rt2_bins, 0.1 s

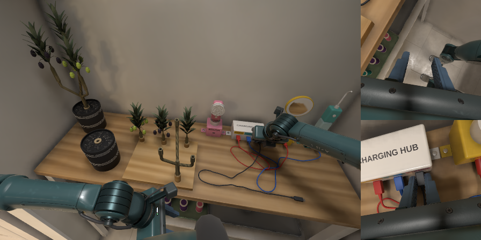R 632 -242 36, 51 -1 -86, -2 -100 0, 15. L 268 49 56, 14 -53 -83, -97 -25 0, 42. Base. Head 8 42. Camera 107 12 580, 74 11 -67, 14 -99 0

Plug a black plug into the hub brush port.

0 130 127 129 128 128 128 255 128 128 128 128 128 128 157 128 128 128 128 128
